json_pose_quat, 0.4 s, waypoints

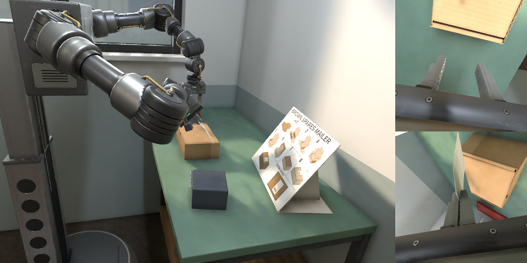R 515 -120 1040, 63 51 -58, -70 6 -71, 0. L 566 178 998, 0 0 -100, -100 3 0, 50. Base. Camera 245 -1074 1407, 25 89 -38, 97 -25 6
{"right": {"position": [0.515, -0.120, 1.040], "rotation": [0.450, -0.679, 0.574, -0.085], "gripper": 0.000}, "left": {"position": [0.566, 0.178, 0.998], "rotation": [0.001, -0.697, 0.717, -0.001], "gripper": 0.050}, "base": [0.000, 0.000, 0.000]}

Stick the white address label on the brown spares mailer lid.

{"right": {"position": [0.546, 0.004, 1.041], "rotation": [0.453, -0.701, 0.547, -0.066]}, "left": {"position": [0.566, 0.178, 0.997]}}
